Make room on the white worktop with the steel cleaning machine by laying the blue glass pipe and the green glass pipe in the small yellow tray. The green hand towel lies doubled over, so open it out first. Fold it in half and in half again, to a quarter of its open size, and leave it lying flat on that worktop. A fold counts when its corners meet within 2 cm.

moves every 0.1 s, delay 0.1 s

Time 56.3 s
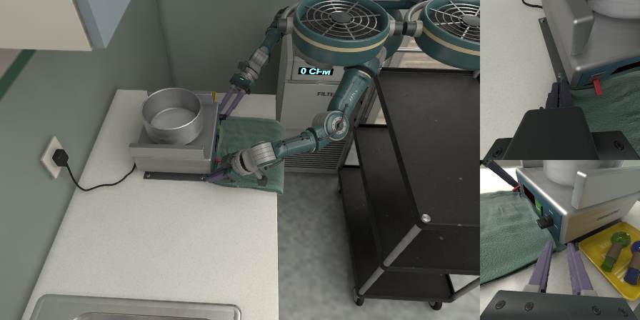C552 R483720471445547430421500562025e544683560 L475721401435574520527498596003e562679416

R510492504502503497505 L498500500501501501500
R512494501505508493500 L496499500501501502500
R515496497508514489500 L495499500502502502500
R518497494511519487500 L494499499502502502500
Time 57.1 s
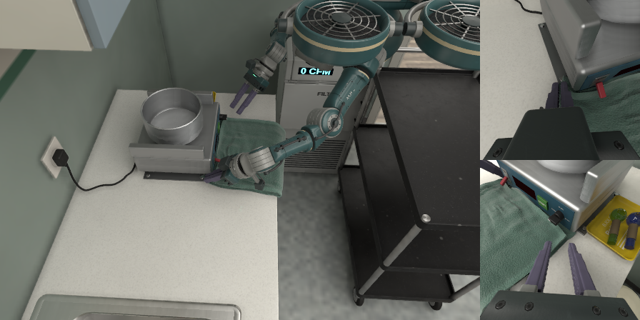C552 R495715470442571460445503584030e543679548 L473721400434571524530496595003e558677418

R509499499506509494500e500482480
L499500501
R501500500501501499500
R500500500
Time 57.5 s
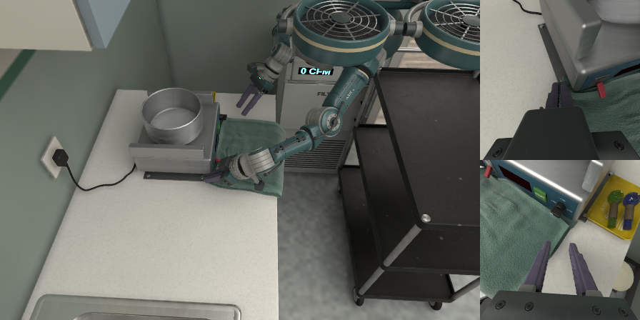C552 R499715469445579475458500591033e543671539 L472721400433570525531495595003e557676418

hold
hold
hold
hold
R498500500500498501496
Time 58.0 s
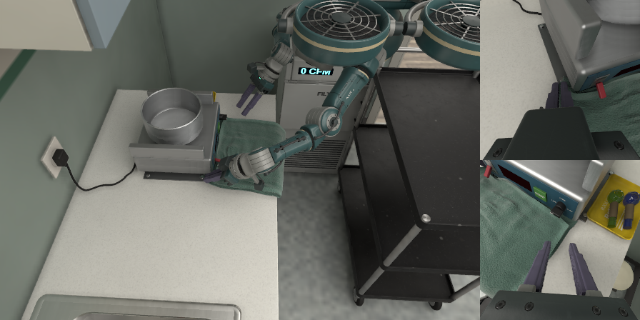C552 R499715469445580475458500591033e543671539 L472721401433570525531495595003e557676418

R494501499499496502494e497498506
R486502499496492506500e494499514
R479502498494488509500e495506521
R476504498493485511500e496509523
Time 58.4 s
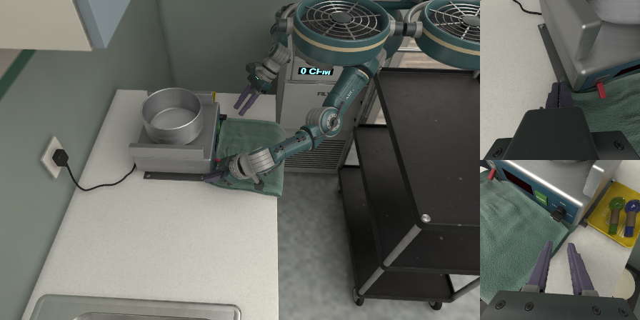C552 R496715469443576468452500587027e542670541 L472721400433570525531495595003e557676418

R477505497494486510500
R483508497496490507500
R488510497498495504500
R493511496
